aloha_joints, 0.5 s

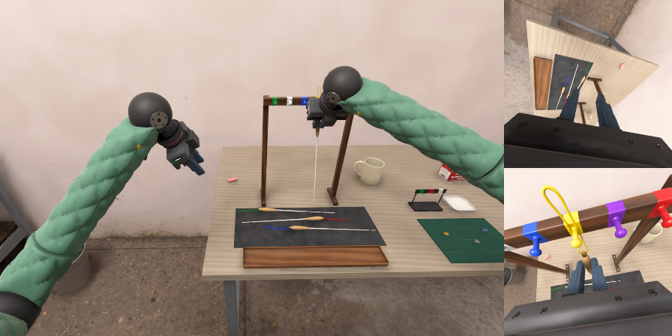R joints 70 53 -56 110 -131 86 53, 873 -321 345, 66 -7 -75, -11 -99 0, 13. L joints 51 24 -34 114 -123 103 148, 770 52 287, 33 -38 -86, 94 6 33, 32. Torso joints 737. Camera 154 -14 665, 83 -11 -54, -13 -99 0
[0.890, 0.423, -0.598, 1.990, -2.141, 1.802, 2.577, 0.29, 1.230, 0.921, -0.983, 1.918, -2.280, 1.508, 0.930, 0.12, 0.737]

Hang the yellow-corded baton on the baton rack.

[0.890, 0.423, -0.598, 1.989, -2.141, 1.801, 2.577, 0.29, 1.132, 0.953, -1.005, 1.977, -2.546, 1.331, 1.021, 0.00, 0.737]
